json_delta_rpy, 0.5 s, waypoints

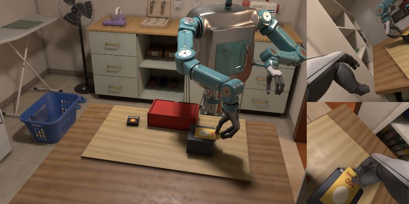R 552 -344 99, -34 -47 -82, 49 66 -58, 1, tips 16 38 125, 21 55 126, 4 55 126. L 416 58 151, 38 -26 -89, -88 19 -43, 65, tips 15 -7 124, 21 -87 125, 4 -87 125. Base. Camera 1405 -1009 834, -80 34 -49, 39 92 0

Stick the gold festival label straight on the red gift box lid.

{"right": {"position": {"x": -3.8, "y": -5.0, "z": 8.3}, "grip": 0.00, "thumb": {"thumb_x": 0.9, "thumb_y": 12.2, "thumb_z": -3.8}, "index": {"index_x": 0.1, "index_y": -8.8, "index_z": -2.6}, "middle": {"middle_x": 0.4, "middle_y": -4.4, "middle_z": -1.7}}, "left": {"grip": 0.67, "thumb": {"thumb_x": -0.2, "thumb_y": 0.0, "thumb_z": 0.0}, "index": {"index_x": 0.0, "index_y": -0.2, "index_z": 0.0}, "middle": {"middle_x": 0.0, "middle_y": 0.2, "middle_z": -0.2}}, "base": {"forward": -0.1, "left": -0.1, "turn_left": 0.0}}
